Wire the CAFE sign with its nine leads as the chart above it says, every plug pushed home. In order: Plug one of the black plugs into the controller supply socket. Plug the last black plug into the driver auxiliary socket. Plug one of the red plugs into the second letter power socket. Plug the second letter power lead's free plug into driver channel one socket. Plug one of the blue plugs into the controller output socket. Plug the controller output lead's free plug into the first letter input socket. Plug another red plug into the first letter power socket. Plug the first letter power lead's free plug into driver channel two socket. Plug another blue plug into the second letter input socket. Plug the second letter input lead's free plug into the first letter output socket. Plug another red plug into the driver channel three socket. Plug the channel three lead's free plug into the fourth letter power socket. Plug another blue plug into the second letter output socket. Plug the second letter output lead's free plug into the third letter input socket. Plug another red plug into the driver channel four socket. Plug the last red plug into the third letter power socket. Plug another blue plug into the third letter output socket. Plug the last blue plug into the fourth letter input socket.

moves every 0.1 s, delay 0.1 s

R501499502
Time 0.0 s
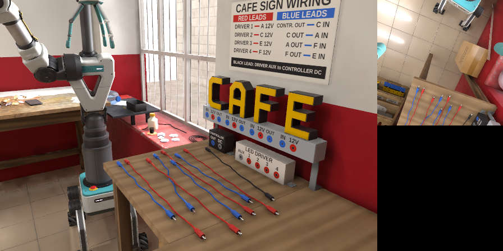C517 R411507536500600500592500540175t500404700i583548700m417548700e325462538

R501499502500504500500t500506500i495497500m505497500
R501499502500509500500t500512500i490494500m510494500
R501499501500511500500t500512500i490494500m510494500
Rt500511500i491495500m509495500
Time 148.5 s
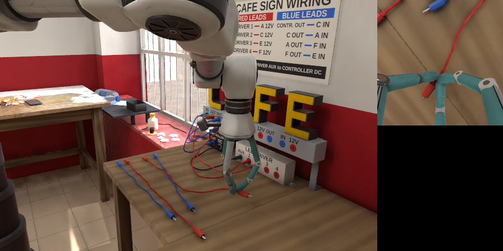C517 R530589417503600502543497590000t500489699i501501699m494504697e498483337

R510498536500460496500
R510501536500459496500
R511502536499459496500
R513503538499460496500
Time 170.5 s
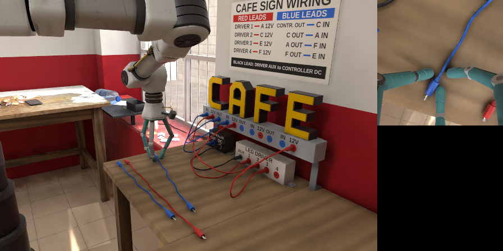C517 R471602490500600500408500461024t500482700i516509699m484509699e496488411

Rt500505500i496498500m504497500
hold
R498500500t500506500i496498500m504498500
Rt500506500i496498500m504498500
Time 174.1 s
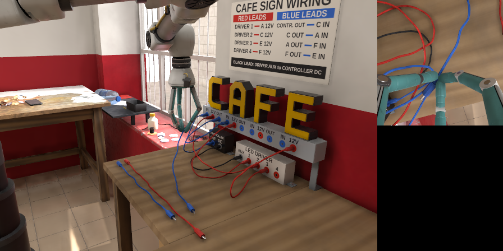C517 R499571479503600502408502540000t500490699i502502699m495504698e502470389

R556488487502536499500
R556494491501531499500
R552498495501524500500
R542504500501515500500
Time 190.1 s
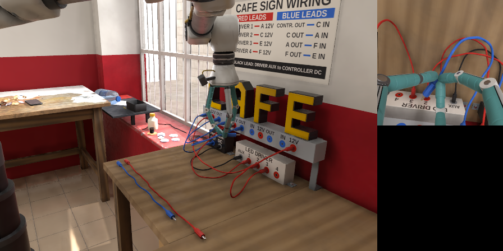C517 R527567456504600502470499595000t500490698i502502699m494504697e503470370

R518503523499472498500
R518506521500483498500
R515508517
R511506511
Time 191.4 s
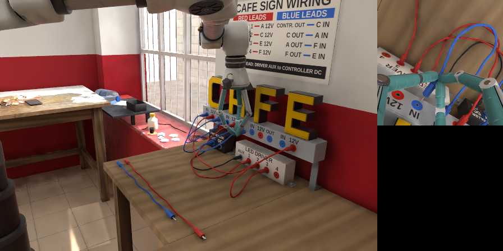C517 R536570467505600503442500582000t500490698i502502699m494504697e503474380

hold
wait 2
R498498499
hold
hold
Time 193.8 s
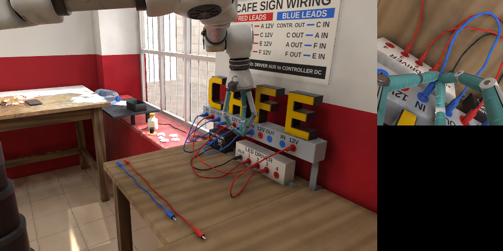C517 R541572469508600505441501581000t500490698i502502699m495504697e503476382

R503499503502500497500t500533484i459475472m535479478
R504498504503500495500t500534484i458475471m536479478
R505498504503500495500t500534483
R506498504503500495500
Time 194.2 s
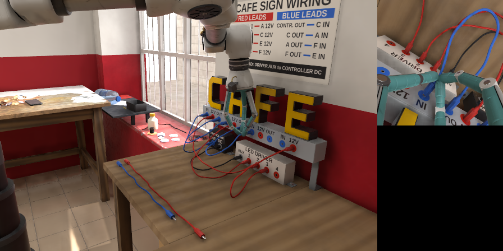C517 R542572470511599507441501581000t500490698i502501699m496503696e503476381

R508498505503500495500
R509498506503500495500
R510498506503500494500
hold
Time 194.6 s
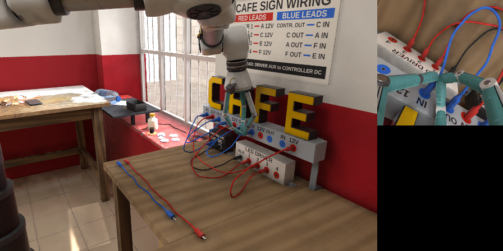C517 R543572471515598509441501581000t500490698i502501699m498503695e503476380

R507497505
R507497506502500498500
R507497506
hold
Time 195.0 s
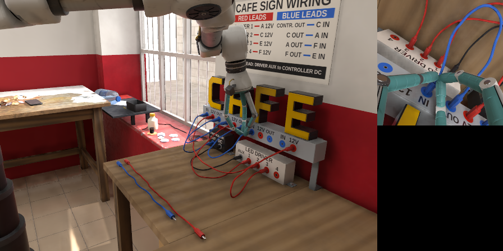C517 R543572471517598511441502581000t500490698i502501699m498503695e504476379

hold
R502497502t500530486i462478475m530482482
R497497499t500516493i481489488m514491493
R494496497500500500500t500498500i505503498m494502502
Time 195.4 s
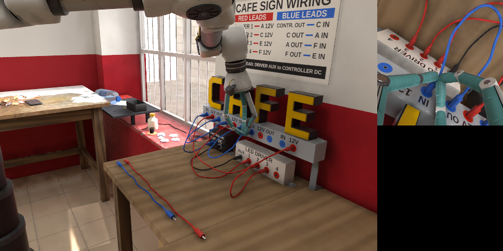C517 R543572471518598511441502581000t500490698i502501699m497503695e504476378

R492494496498500503500t500492501i514508500m488506504
R488491494495500508500t500490502i516508501m485507504
R485490492492500512500m491505503
R487492494493500511500t500498501i503501501m498501501e498494514
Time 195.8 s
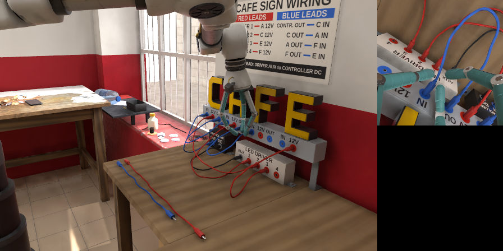C517 R540570469511599507441501581025t500481699i516510699m483510699e504475379

Rt500501500
R495497499
hold
Ri499500500
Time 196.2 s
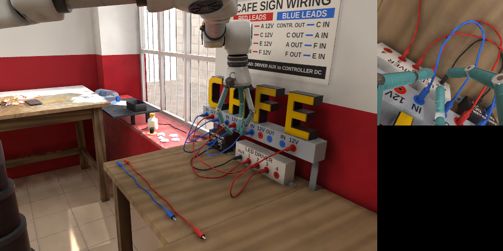C517 R538569468505600504441500581024t500482700i516509699m484509700e503474381

hold
R495496496
R488493488500501500500
R479491475500507500500
R470493459500516501500e499490454
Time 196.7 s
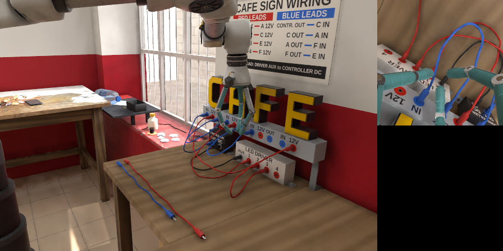C517 R536568465505600503441500581024t500482699i516509699m484509700e503472377

R467497448501526502500
R467501443501533502500
R470505444501537503500
R473508446500539503500
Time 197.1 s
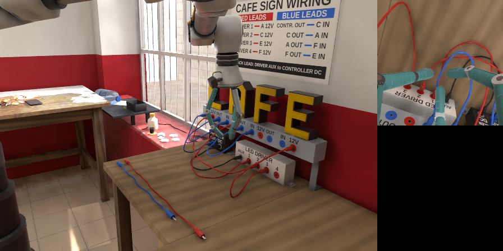C517 R526568449505600503467499594024t500482699i516509699m484509700e502471358

R475510448500540503500e490505450
R477511450500540503500
R477512451500540502500
R478514452500541502500
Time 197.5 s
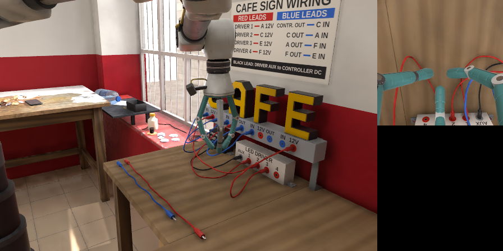C517 R518571432503600502511497599024t500482699i516509699m484509700e499473342

R478516451500541502500
R478519450500541502500
R478522449499539502500e478515453
R478525447499538502500
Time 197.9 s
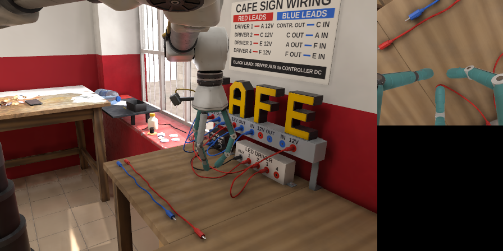C517 R512577415502600501555498584024t500482699i516509699m484509700e493478326

R479528450499533502500
R481531454499527501500e473523460
R485531464500518501500
R490529474500510500500
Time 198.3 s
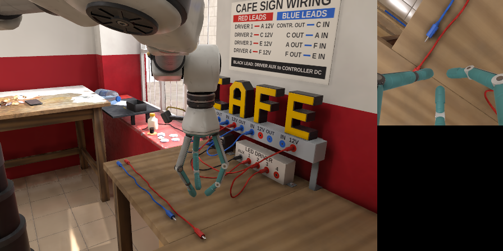C517 R506585400500600500579500561024t500482699i516509699m484509700e486483316

R493523485
R495516493
R497509498
hold
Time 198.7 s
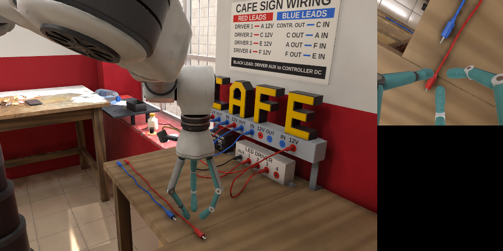C517 R503595393500600500585500553024t500482699i516509699m484509700e483487311

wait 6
R499499501
hold
hold
R502505498499501500500
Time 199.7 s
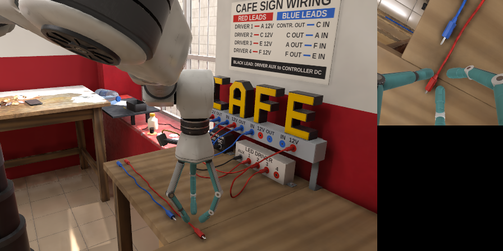C517 R503595393500600500584500554024t500482699i516509699m484509700e483487311

R505512495
R505516495499502500500
R503515496500501500500
R500511499
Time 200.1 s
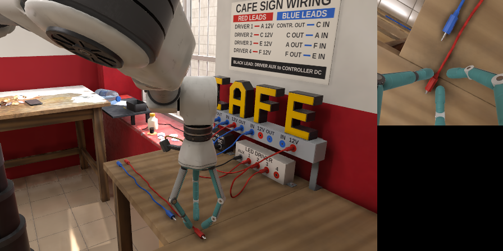C517 R505600392500600499585500552024t500482699i516509699m484509700e484488312

R499507500e498507498
R498504500
hold
hold
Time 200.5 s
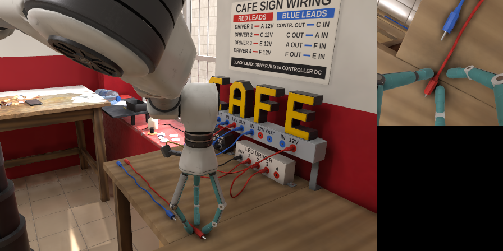C517 R505602392500600500585500552023t500482699i516509699m485509699e483490312

hold
Rt500503500i498498500m502498500
Rt500505500i496497500m504497500
Rt500505500
Rt500505500i496498500m504498500
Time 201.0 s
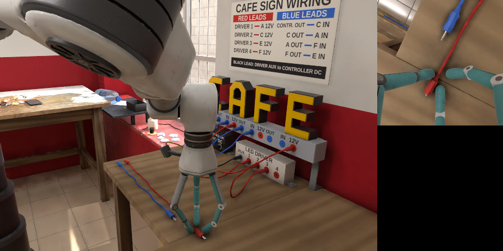C517 R505602392500600500585500552017t500485699i513507699m487507699e483490312

Rt500505500i496498500m504498500
Rt500500499i496498500m500499500
Rt500499500i496498500
Ri496498500
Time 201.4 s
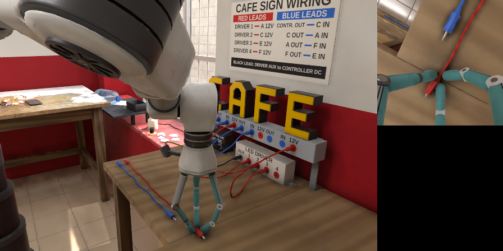C517 R505602392500600500585500552011t500487699i508505699m488507700e483490312

Ri496498500
Ri496497500
Ri496497500
Ri495497500
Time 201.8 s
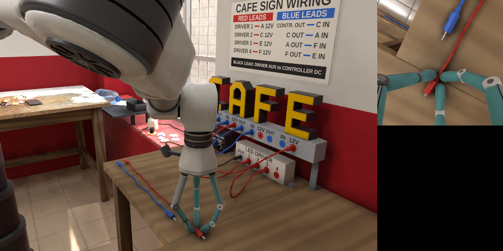C517 R505602392500600500585500552010t500486700i505503700m488507700e483490312

Ri495497500
Ri495497500
Rt500506498i494496497m506497498
Rt500514495i486491492m516492494
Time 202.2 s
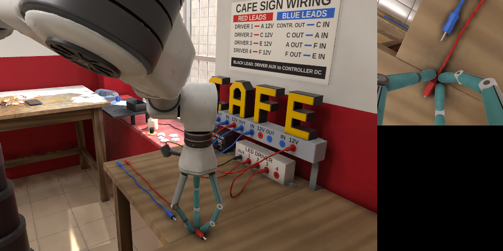C517 R505602392500600500585500552007t500486700i502501700m488506700e483490312

Rt500521492i478487487m523487489
Rt500520492i477486487m521488490
R499499500t500516494i480488490m516491493
Rt500513495i483489491m513492494
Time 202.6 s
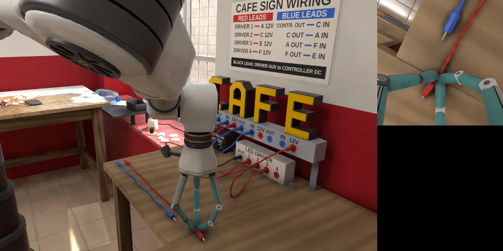C517 R505602392500600500585500552000t500490699i501501699m494504697e483490312

Ri484490492m512493495
Rt500513496
hold
hold
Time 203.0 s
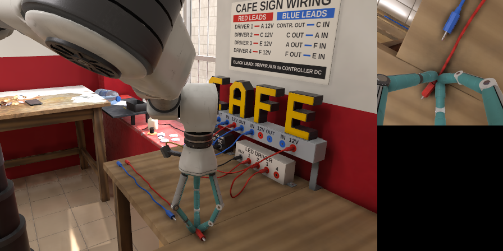C517 R505602392500600500585500552000t500489699i501501699m494504697e483490312

R499493501
R500484502
R505465507
R510449514500499500500
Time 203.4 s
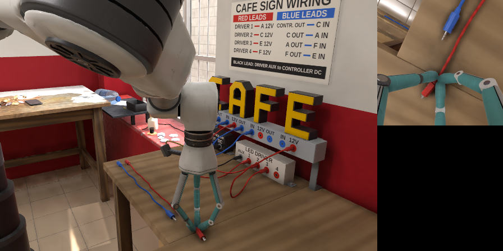C517 R505599392500600500585500552000t500490699i501502699m494504697e483489311

R518443523500491499500
R523448530500481499500
R526461533500471499500e518485524
R526472533500465498500e518487526
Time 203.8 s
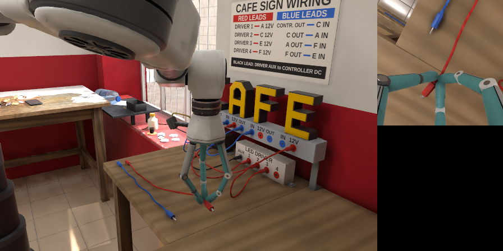C517 R511583399501600500578499562000t500490699i501502699m494504697e486485316

R525481532500461498500e517489526
R524487531501460497500e515492525
R524491529501459497500
R523495529500459497500
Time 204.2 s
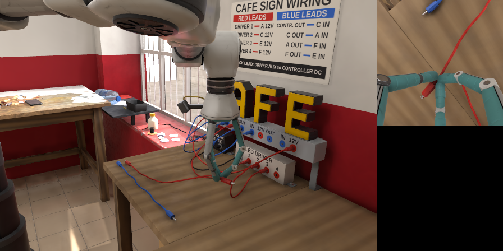C517 R519577408502600501550498587000t500490699i501502699m494504697e491482323

R523498528500459496500
R523501528499459496500
R524503527499459496500e512499527
R524505528499459496500e511498527
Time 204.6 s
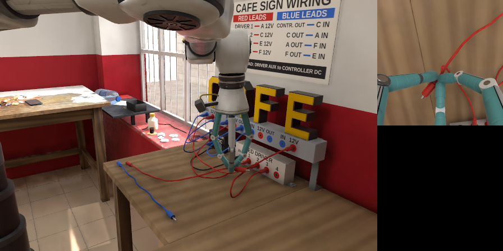C517 R529576419505600503500497600000t500490699i501502699m494504697e497481334

R525508529499460496500e511501529
R527512531499461496500e511505532
R531519533499465496500e512507539
R534526536499471496500
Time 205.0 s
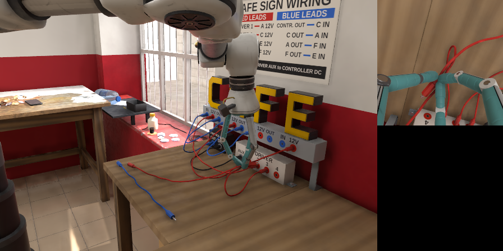C517 R536579427507600504460499592000t500490699i501502699m494504697e500481342

R533532534499481497500
R529535529t500515494i481488490m515491493
R522531521t500517493i479487489m517490492
R516526514t500515494i481488490m515491493
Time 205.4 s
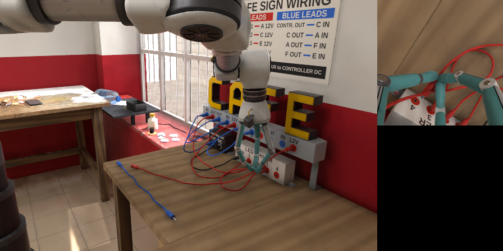C517 R549590440508600505437502578000t500490699i501502699m494504697e504487360

R509517508t500513496i484490492m512493495
R505511504
hold
Rt500513495
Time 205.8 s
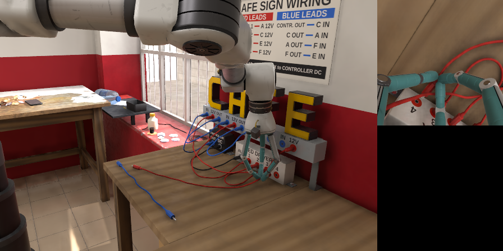C517 R552596442509600505437502578000t500490699i501502699m494504697e504490364

Rm513492495
hold
hold
R502500502500499500500
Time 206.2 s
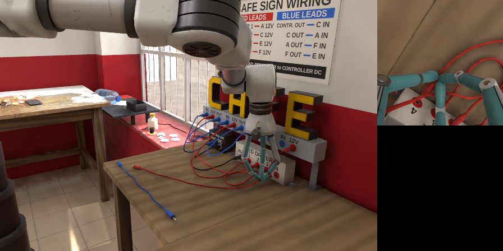C517 R553597442509599505437502578000t500490699i501502699m494504698e504490364

R506502503
R507504505501499500500
R507504506
R505504506
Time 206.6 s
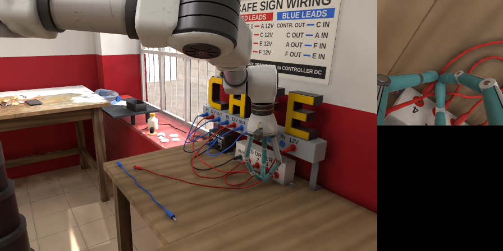C517 R555598443509599506437501577000t500490699i501502699m494504698e504491366

R504503505
R503502505500500499500t500514495i482489491m514492494
R502499504501500498500t500516494i480487490m516491493
R502496503502500497500t500518493i478486488m519489491
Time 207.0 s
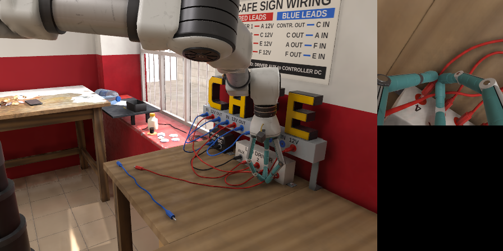C517 R557599445509599506437501578000t500490699i501502699m494504698e504492368

R502493503502499496500t500519492i476485487
R503494503502500497500
R502495503m519489491e500498499
Re500497501
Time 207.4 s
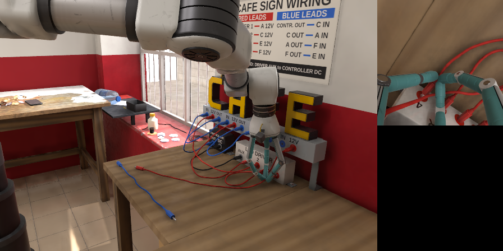C517 R557598445512599508437501577000t500490699i501502699m494503697e504492366

hold
hold
hold
R503496502501499497500t500528487i466479478m530482483
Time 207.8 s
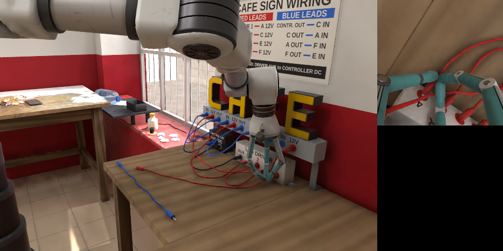C517 R557598445512599509437501578000t500490699i501502699m494504697e504491366

R504495503502499495500t500534483i459475471m538478476
R506495503503500493500t500535483i458475471
R507495505504500493500
R508496506504500493500
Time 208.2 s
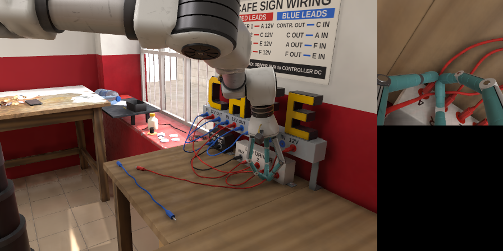C517 R558598446517598511437502577000t500491698i501502699m495503697e504491364

R509496507504500493500
R508497506503500495500
Ri457474470
hold
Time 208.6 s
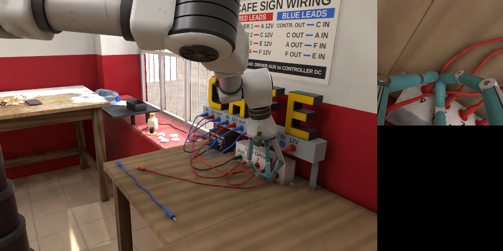C517 R559598446521597514437503578000t500491698i501502699m496503696e504492362

hold
R502496503t500531485i462477474m533480480
R497495500t500516493i481488488m517490492
R495494498501500500500t500498500i505502499m497502501
R492493496499500502500t500492501i514507501m489506503
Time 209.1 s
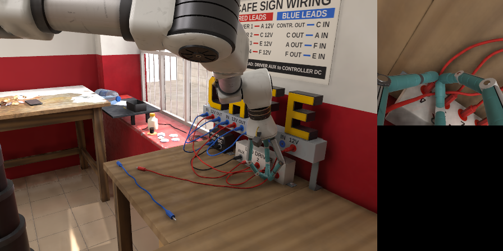C517 R559598446522597514437503577000t500490698i501502699m495503697e503491360

R488491494495500507500t500490501i517508501m489507503
R485490491492500512500m490506502
R488491494493500511500t500498500i504502500
Rt500501500i499500500m500499500
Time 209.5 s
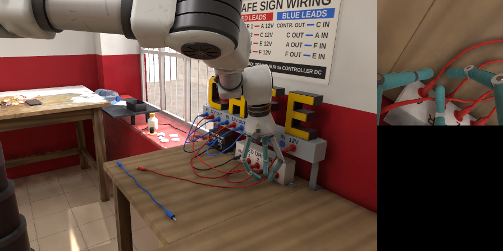C517 R555596444514599509437502577027t500480699i518510699m483510700e504489362

Ri498499500
hold
hold
hold
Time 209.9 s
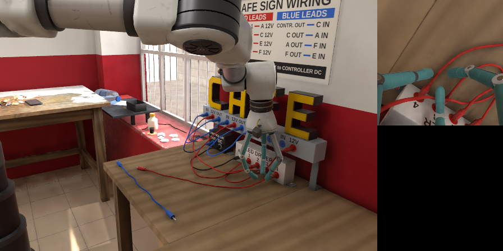C517 R554595443510599507437501577024t500482699i516509699m484509700e504489363

R493489498e500493496
R486478497500498500500
R471465497499490500500
R458459500497481500500
R448460504496472499500
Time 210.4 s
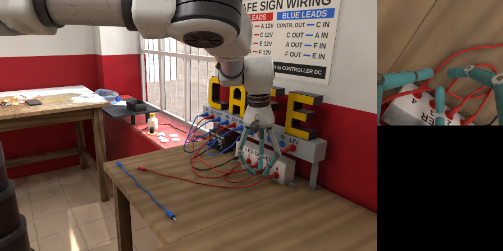C517 R550590442510599507435501576024t500482699i516509699m484509700e504486360

R445465508495467499500
R444472510495464500500e499483496
R445477512495463501500e500485501
R446482513496462501500e500488504
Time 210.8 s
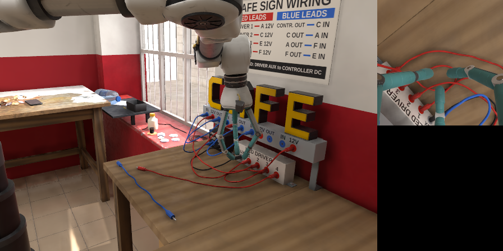C517 R531577444509599505410505544024t500482699i516509699m484509700e503478355

R447486514496461501500e500491507
R448489515496460501500e501492510
R448492515496460501500e501493514
R448495515496461501500
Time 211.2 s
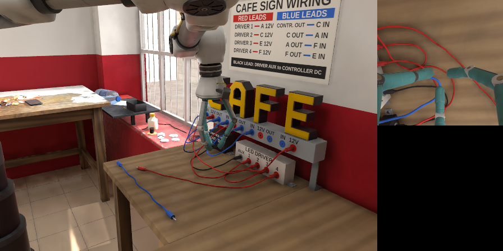C517 R514573449506600504400506501024t500482699i516509699m484509700e503475359

R448497515497461501500
R448500515497461501500
R447503517497461501500
R446508518497461502500e502501529
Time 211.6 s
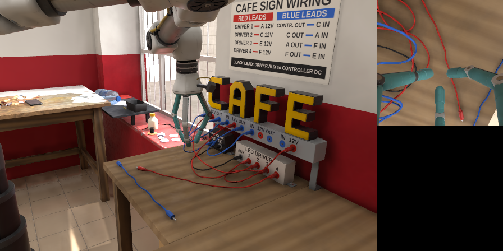C517 R497572454504600502410504457024t500482699i516509699m484509700e503474366

R445513519498462502500e501503533
R445521518498464502500
R446530517499466502500
R454537515499473502500
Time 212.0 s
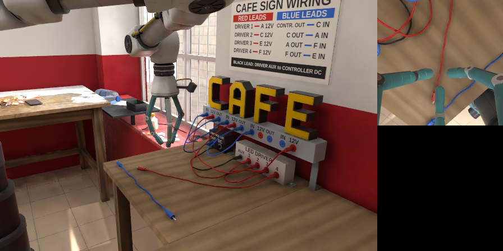C517 R479577460502600500436501423024t500482699i516509699m484509700e504476379

R465540512500481501500
R477537508500489501500
R487531504
R494522501
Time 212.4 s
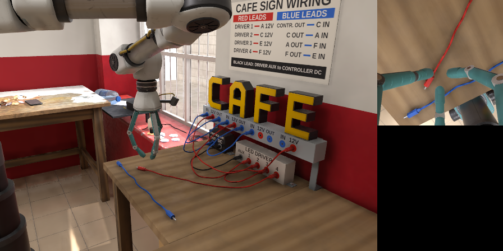C517 R468590463500600499455499411024t500482699i516509699m484509700e503484387

R497514501
hold
hold
hold
